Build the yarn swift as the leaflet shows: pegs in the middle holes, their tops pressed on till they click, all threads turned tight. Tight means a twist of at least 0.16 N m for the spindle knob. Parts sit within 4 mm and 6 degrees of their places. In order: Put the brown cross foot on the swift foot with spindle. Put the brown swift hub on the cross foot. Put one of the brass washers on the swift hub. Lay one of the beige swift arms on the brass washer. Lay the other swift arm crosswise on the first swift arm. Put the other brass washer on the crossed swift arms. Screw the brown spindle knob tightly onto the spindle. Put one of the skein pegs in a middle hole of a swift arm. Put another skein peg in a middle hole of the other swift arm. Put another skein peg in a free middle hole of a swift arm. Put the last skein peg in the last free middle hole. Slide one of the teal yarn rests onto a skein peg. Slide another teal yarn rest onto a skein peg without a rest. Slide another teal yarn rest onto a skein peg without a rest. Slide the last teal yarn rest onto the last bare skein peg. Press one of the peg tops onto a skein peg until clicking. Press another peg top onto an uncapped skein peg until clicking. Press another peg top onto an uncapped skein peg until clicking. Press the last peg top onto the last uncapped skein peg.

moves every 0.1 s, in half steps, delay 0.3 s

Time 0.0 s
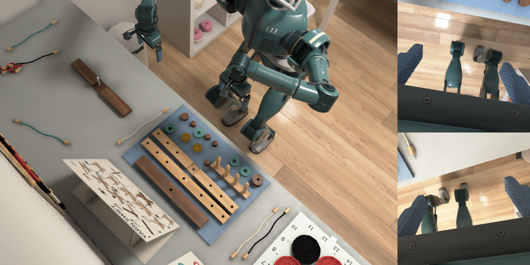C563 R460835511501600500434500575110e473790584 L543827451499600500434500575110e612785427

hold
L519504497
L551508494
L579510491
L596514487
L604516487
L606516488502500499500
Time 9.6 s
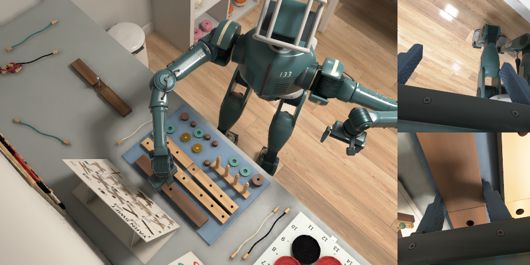C563 R476888387500600501572499570050e475812459 L640838406500600500410500543110e703815427

R449480588500534500500
R451486589500534498500
R451486589500536498500
R451486587500536500500
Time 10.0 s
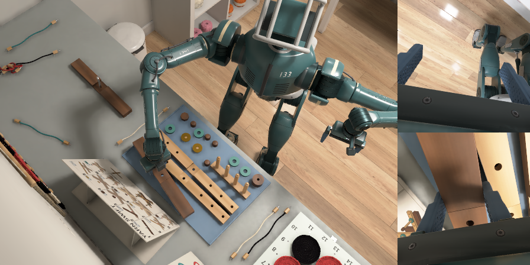C563 R468879401501600500584500554050e465804473 L640838406500600500410500543110e703815427

R451486587500534500500
R449486588500534500500e479518592
R449486588500534500500
R449486586500534500500
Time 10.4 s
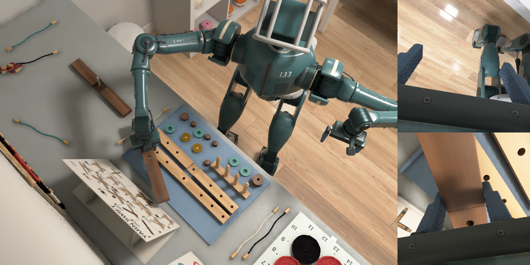C563 R457876420501600500595499530050e458802493 L640838406500600500410500543110e703815427

R451486587500534500500
R451486587500534500500
R449486588500534500500
R449486586500534500500
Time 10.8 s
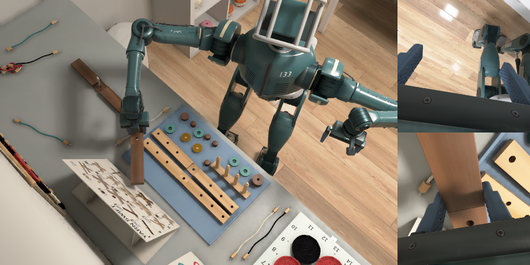C563 R446873439500600499600500504050e454806513 L640838406500600500410500543110e703815427

R451486587500534500500
R451486587500534500500
R449484588500534500500
R449486586500534500500
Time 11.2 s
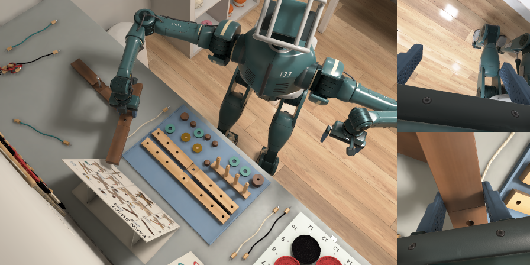C563 R435871458501600499597499478050e456812531 L640838406500600500410500543110e703815427

R449486586500536500500
R451486587501534502500e520532536
R451486587501534502500e517532529
R457488574500530500500
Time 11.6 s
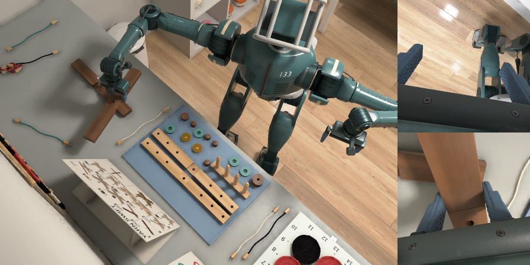C563 R425868478501600499588499453050e460819544 L640838406500600500410500543110e703815427

R464488559500524500500
R481492532
R493496511
R498498500500500502500
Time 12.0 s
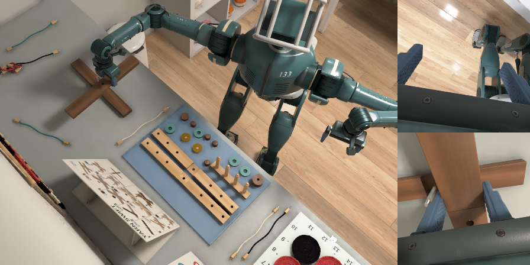C563 R414865496500600499574499432050e464825550 L640837407500600500410500543110e703815427

hold
R500498502
R489498520
R476502537
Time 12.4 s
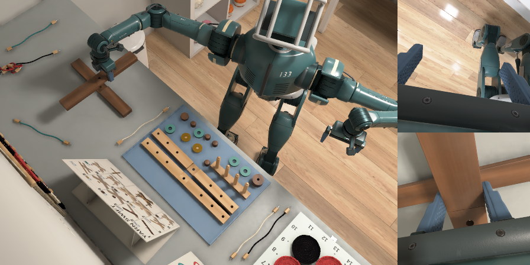C563 R412864500500600500570500428050e465826551 L640838406500600500410500543110e703815427

R476506539
R480510530
R490510516
R497508505
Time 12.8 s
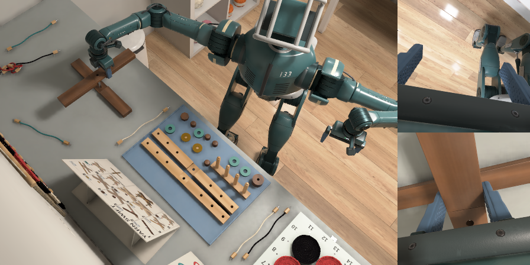C563 R409865505500600499570499428050e465826552 L640838406500600500410500543110e703815427

R500506500
R500508500
R500512500
R500518500
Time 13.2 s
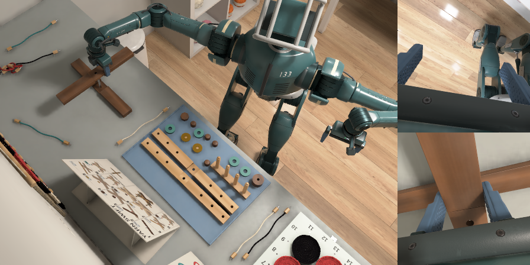C563 R407867508500600500570500428050e466827553 L640838406500600500410500543110e703815427

R500534500
R500552500e501508502
R500564500e503512503
R500566498e500508500
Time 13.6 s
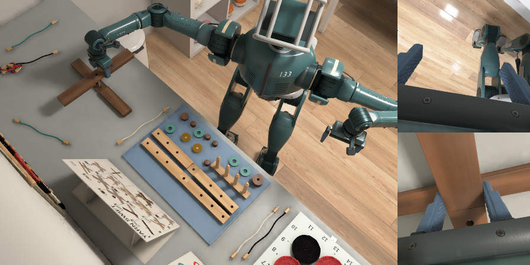C563 R407871508500600499570500428050e466827553 L640838406500600500410500543110e703815427

R500566500e498498500
R500560500e495490497
R500536500
R501524502
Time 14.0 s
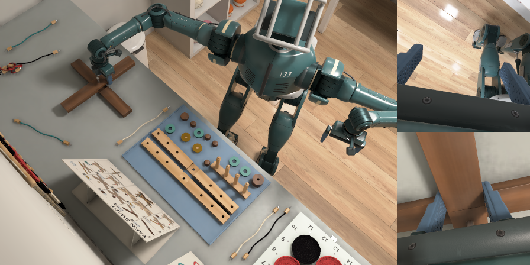C563 R407886508500600500570500428050e467828554 L640838406500600500410500543110e703815427

R501522502
R501520502503498497500
hold
hold
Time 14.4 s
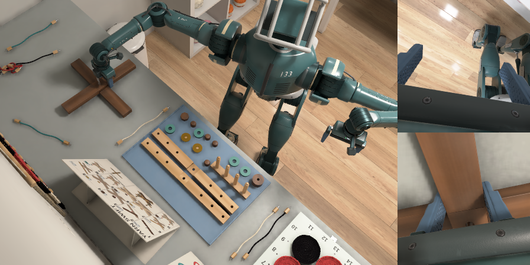C563 R406890508498600498570500428050e467827554 L641838407500600500410500543110e703815427

R501512502500500498518
R501502502
R501494502502500499500
R502486499
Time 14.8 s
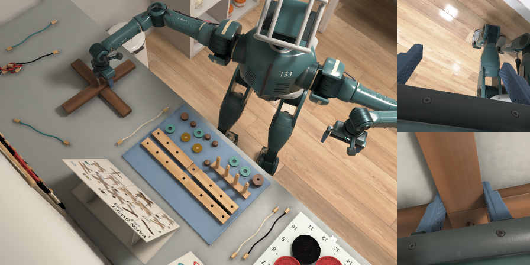C563 R406889508499600499570500428050e466827553 L641838407500600500410500543110e703815427

R502490499
hold
hold
hold
